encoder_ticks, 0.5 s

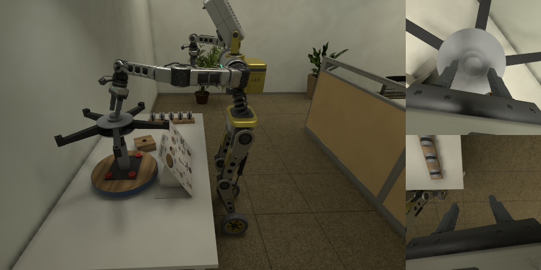R joints 52 107 -50 87 99 -90 151, 285 -615 417, 5 -4 -100, 24 -97 5, 62. L joints 98 27 -96 52 79 -83 -117, 649 278 403, 28 21 -94, 60 -80 0, 62. Torso joints 477. Base. Camera 256 1263 839, -3 -86 -51, -100 3 1
2638,3262,1480,3043,3169,1022,3762,62,3160,2353,956,2641,2947,1105,716,62,477,0,0,2048

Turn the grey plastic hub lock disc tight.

2638,3262,1481,3043,3169,1022,3763,62,3135,2349,957,2622,2937,1134,710,62,477,0,0,2048
